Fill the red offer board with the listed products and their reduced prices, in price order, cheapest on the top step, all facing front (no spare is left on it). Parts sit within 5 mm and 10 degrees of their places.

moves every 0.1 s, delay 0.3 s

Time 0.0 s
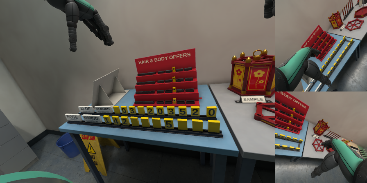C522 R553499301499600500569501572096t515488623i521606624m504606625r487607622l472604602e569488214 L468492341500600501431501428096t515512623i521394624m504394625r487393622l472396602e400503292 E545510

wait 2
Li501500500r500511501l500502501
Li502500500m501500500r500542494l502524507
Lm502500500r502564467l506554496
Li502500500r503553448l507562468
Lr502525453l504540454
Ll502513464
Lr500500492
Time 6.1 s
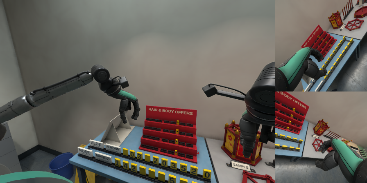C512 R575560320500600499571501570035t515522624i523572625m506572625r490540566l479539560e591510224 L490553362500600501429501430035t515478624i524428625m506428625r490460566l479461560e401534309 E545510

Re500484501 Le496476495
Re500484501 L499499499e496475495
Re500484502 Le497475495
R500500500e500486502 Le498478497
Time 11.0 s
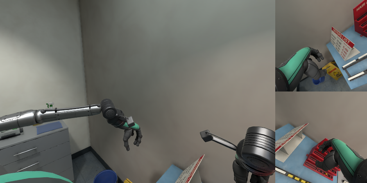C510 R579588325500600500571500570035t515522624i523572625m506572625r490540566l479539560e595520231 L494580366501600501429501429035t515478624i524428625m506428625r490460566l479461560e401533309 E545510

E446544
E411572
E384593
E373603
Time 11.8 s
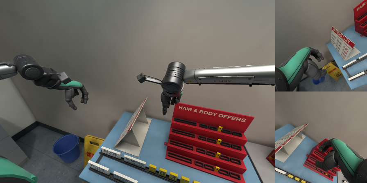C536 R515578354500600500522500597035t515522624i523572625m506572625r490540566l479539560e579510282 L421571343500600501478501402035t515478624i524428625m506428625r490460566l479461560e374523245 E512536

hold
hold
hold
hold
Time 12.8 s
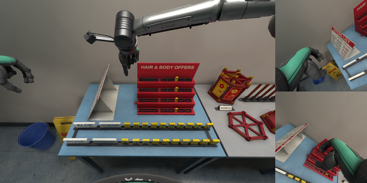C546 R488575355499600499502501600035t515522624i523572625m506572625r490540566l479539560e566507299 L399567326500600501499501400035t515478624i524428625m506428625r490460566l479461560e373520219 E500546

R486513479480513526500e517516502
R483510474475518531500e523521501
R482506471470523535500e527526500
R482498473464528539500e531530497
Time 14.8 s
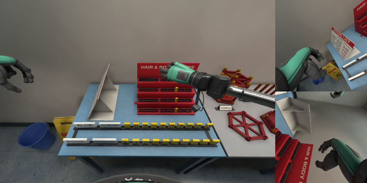C546 R543588360500555583407470521035t515522624i523572625m506572625r490540566l479539560e621549259 L399567325500600501499501400035t515478624i524428625m506428625r490460566l479461560e373520219 E500546

R548534457469538519500
R539527459473534515500
R530521463478529511500
R523515469483523507500
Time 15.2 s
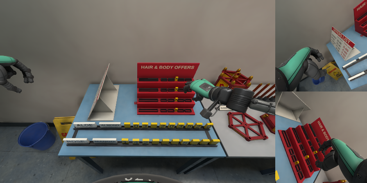C546 R569608343509593536455472585035t515522624i523572625m506572625r490540566l479539560e626543244 L399567326500600501499501400035t515478624i524428625m506428625r490460566l479461560e373520219 E500546

R516510476487517505500
R510506485492511503500
R505502493496505501500
hold
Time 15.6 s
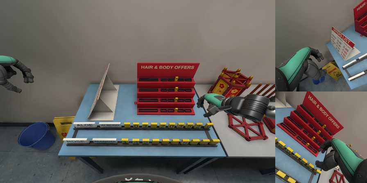C546 R581617326501600504497496600035t515522624i523572625m506572625r490540566l479539560e628536236 L399567326500600501499501400035t515478624i524428625m506428625r490460566l479461560e373520219 E500546

hold
hold
R500500500
L503503500499500500500
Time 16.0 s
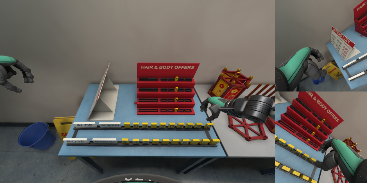C546 R583618324500600500501500600035t515522624i523572625m506572625r490540566l479539560e628535235 L399567326500600501499501400035t515478624i524428625m506428625r490460566l479461560e373520219 E500546

L509512502498500500500
L517523503496500500500e495512517
L526532504494501501500e493520525
L535538505493501501500e493524532
L544543505493501502500e495529540
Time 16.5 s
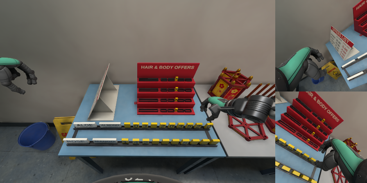C546 R583618324500600500501500600035t515522624i523572625m506572625r490540566l479539560e628535236 L403572326500600498499498400035t515478624i524428625m506428625r490460566l479461560e372522223 E500546

L551542504495501502500
R500500500 L557539502498501502500
L560533500501500502500e508535545
L561527499503500501500e512532544
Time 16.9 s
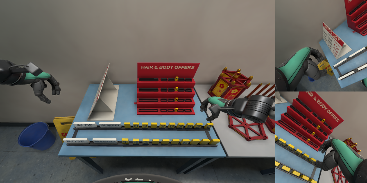C546 R583617324500600500501500600035t515522624i523572625m506572625r490540566l479539560e628535235 L417587327498599490498490401035t515478624i524428625m506428625r490460566l479461560e371530234 E500546

L558519498505500500500e514529539
L553513496506500499500
L544508496506500498500
L534504496505500497500
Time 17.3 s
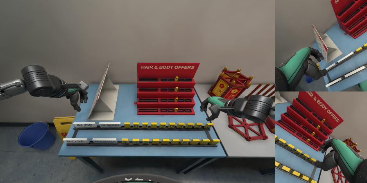C546 R583618324500600500501500600035t515522624i523572625m506572625r490540566l479539560e628535235 L445600327496600492498492400035t515478624i524428625m506428625r490460566l479461560e375547257 E500546

L521501497504500498500
L510500498
hold
hold
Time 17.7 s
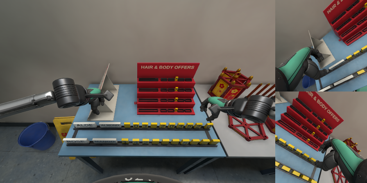C546 R583618324500600500501500600035t515522624i523572625m506572625r490540566l479539560e628535235 L459603326499600499498499400035t515478624i524428625m506428625r490460566l479461560e380554264 E500546

L499508497
L498518493
L497532488500500499500
L496543484501500499500
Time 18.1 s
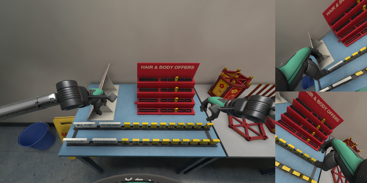C546 R583618324500600500501500600035t515522624i523572625m506572625r490540566l479539560e628535235 L460603326500600500498500400035t515478624i524428625m506428625r490460566l479461560e381556265 E500546

L495549481
L495550481
L496550481e500510491
L496549482
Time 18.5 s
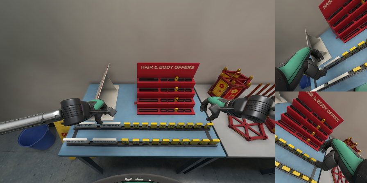C546 R583618324500600500501500600035t515522624i523572625m506572625r490540566l479539560e628535235 L459620320500600501499501400035t515478624i524428625m506428625r490460566l479461560e380560260 E500546

L496543484501500500500
L497536486
L498522491
L499509497
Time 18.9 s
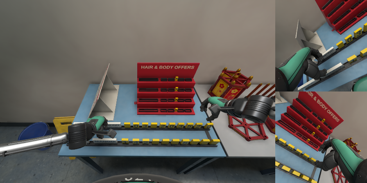C546 R583618324500600500501500600035t515522624i523572625m506572625r490540566l479539560e628535235 L457640313501600501499501400035t515478624i524428625m506428625r490460566l479461560e380565256 E500546

hold
L500500500
hold
hold
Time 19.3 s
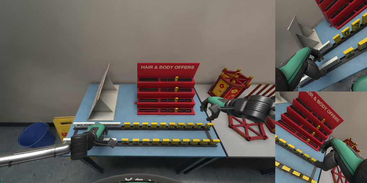C546 R583618324500600500501500600035t515522624i523572625m506572625r490540566l479539560e628535235 L456646311501600501499501400035t515478624i524428625m506428625r490460566l479461560e381567255 E500546

hold
L500510500500501500500t500497500i500502500m500503500
L500520501501501500500t500492500i500508500m500509500
L500519500t500488500i500511500m500512500
L500511500t500489500i500511500m500511500
Lt500498499i500501499m500502499
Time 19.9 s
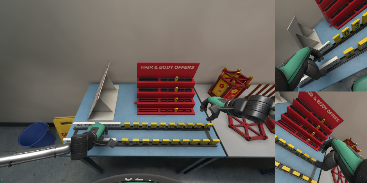C546 R583618324500600500501500600035t515522624i523572625m506572625r490540566l479539560e628535235 L457649311501600501498501400032t515477624i524429625m506429625r490460566l479461560e382569255 E500546

Lt501491498i499504499m500505498r500500498l500499498
L500500500t502483494i499508497m500509496r500500497l500500497
Lt502478492i498512497m499511495r500500497l501500497
Lt502482493m499511496r500500497l501500497
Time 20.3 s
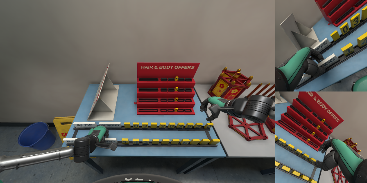C546 R583618324500600500501500600035t515522624i523572625m506572625r490540566l479539560e628535235 L457653311501600502498502400013t515467624i524438625m506440625r490460566l479461560e383570255 E500546

Lt502482493r500500497
L500498500i499508497l500500498
L499496500m500510495r500500497l500500498
L499488500l500500498
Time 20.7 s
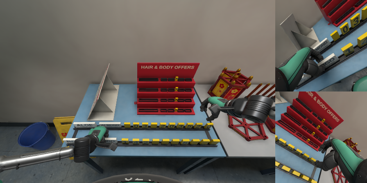C546 R583618324500600500501500600035t515522624i523572625m506572625r490540566l479539560e628535235 L457653311501600502498502400006t515463623i523442624m506442625r490460562l479461556e383570255 E500546

L500479501
L501464501t501483493r500499498l500499498
L503453503
L514455511i499507498m499508496r500499498e500491513
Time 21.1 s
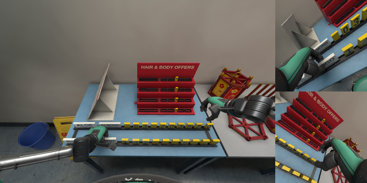C546 R583618324500600500501500600035t515522624i523572625m506572625r490540566l479539560e628535235 L456650311501600502498502400006t516463623i523442624m506442625r490460559l479461554e382568254 E500546

L526466521e512505526
L535482530t501482493r499499499l500499499
L540496535500500500500
L542504536501500500500
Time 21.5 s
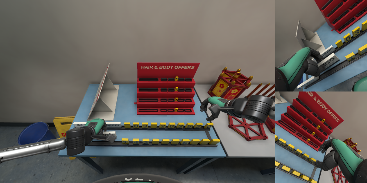C546 R583617324500600500501500600035t515522624i523572625m506572625r490540566l479539560e628535236 L459634313501600503498503400006t516463623i523442624m506442625r490459558l479460552e380564256 E500546

L542507535t501483494i499508497m500509496r500499499
L541508534e541517530
L541508534e542512528
L541508535502500500500t501484494e543510526
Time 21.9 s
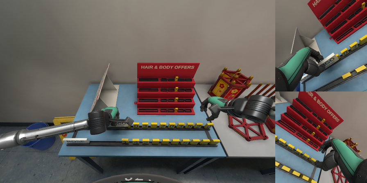C546 R583618324500600500501500600035t515522624i523572625m506572625r490540566l479539560e628535235 L474631326501600502498502400006t516463623i523441625m506442625r490458557l478459551e393573270 E500546

L541508535t501485494i498507498r500499500e545508523
L541508535m499508496e546506520
L541508535t501486495i499506498e547503518
L540509535502500499500e549500516
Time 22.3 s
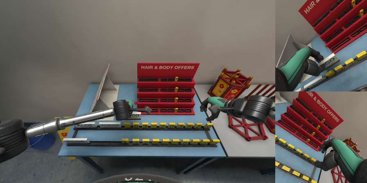C546 R583618324500600500501500600035t515522624i523572625m506572625r490540566l479539560e628535235 L494635342500600503498503400006t516463623i524441625m507442625r490458556l478459551e415580284 E500546

L539510534
L532513529
L523518520
L511514511502500500500
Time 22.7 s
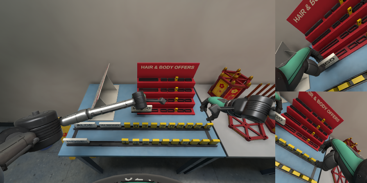C546 R583618324500600500501500600035t515522624i523572625m506572625r490540566l479539560e628535235 L511638356501600504498504400007t516463623i524441625m506442625r490457556l478459551e436580291 E500546

L503507504
hold
hold
hold
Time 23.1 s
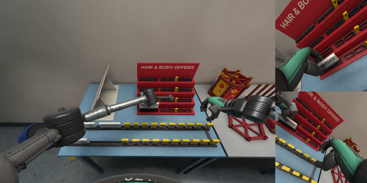C546 R583618324500600500501500600035t515522624i523572625m506572625r490540566l479539560e627535235 L520643363501600504498504400007t516463623i524441625m506442625r490457556l478459551e446580292 E500546

hold
L499505500500501500500
L498510500
L498512499500501500500
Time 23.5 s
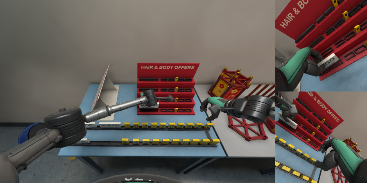C546 R583618324500600500501500600035t515522624i523572625m506572625r490540566l479539560e628535235 L520644363501600505498505400007t516463623i524441625m506442625r490457556l478459551e446580291 E500546

L499511499
L500510499501501500500
L500509499
L498508499501500500500
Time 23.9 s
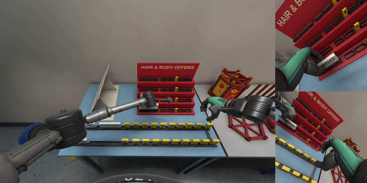C546 R583618324500600500501500600035t515522624i523572625m506572625r490540566l479539560e628535235 L519647363501600505496505400007t516463623i524441625m506442625r490457556l478459551e447581291 E500546

L498507499501500500500t500485494i498507497
L498507499t500484494i498509497m499509496
Lt500484494i498510496m499510496
L498508499499500500500
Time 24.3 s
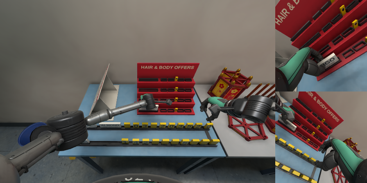C546 R583618324500600500501500600035t515522624i523572625m506572625r490540566l479539560e628535236 L519650364501600507495507400006t516463623i524441625m506442624r490457556l478459551e447582290 E500546

L498508499m500511495
Lt501482493i499509497m500509496
hold
hold
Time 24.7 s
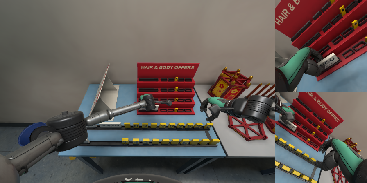C546 R583618324500600500501500600035t515522624i523572625m506572625r490540566l479539560e628535236 L520650363501600507495508400006t515463623i523441624m506442624r490457556l478459551e448582290 E500546

hold
hold
hold
Lt500486495i499506498m500506497
Lt500495498i500502499m500502499
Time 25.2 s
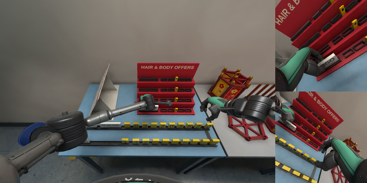C546 R583618324500600500501500600035t515522624i523572625m506572625r490540566l479539560e628535236 L520650364501600508495508400006t515464623i523442625m506443624r490457556l478459551e447582290 E500546

L498505500t500501500i500499500m500499500
Lt500501500
Lt500501500i500498500m500497500
Lt500501500i500497500m500496501
Lt500504500i500494500m500492501r500500501l500500501
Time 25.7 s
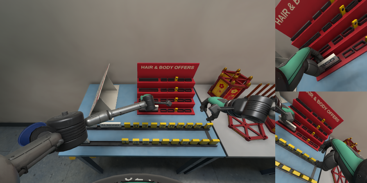C546 R583618324500600500501500600035t515522624i523572625m506572625r490540566l479539560e628535236 L520650364501600508495508400009t515466624i523441624m506443624r490457556l478459551e447582290 E500546

Lt500509500i500492501m500487502r500502503l500500503
Lm500485503r500501503l500501503
Lt500505500i500495501m500483504r500502506l501502505
Li501495500m500483504l501501503
